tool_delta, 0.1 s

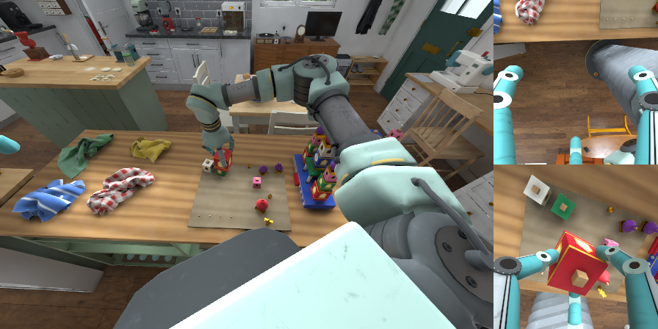R -92 464 441, 10 99 10, 96 -7 -27, 58, tips 0 -33 145, 33 19 150, -35 18 150. L -384 144 119, 0 100 0, 90 0 44, 142, tips 0 82 147, 71 -41 147, -71 -41 147. Base. Head -26 49. Camera 676, 0 76 65, 100 0 0

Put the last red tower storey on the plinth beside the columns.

R531547469500500498485t500505498i488495498m511496498 L500501500500500500500 B500500500 E501500
